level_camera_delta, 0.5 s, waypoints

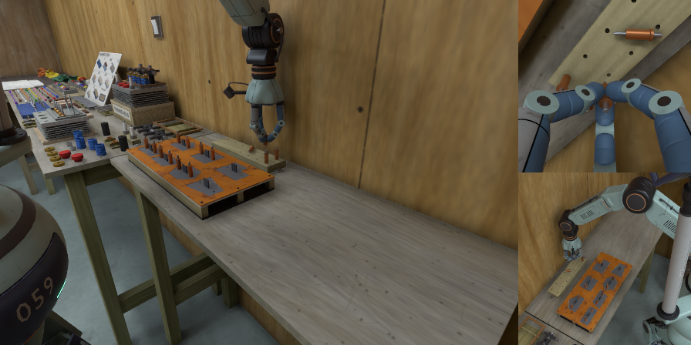R 12 246 756, 1 100 1, 61 -1 79, 3, tips 0 -9 146, 9 5 146, -9 6 146. Base. Camera 289, -1 42 91, 100 2 0

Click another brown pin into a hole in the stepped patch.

R432480423499491501508t500518489i477487482m523486483
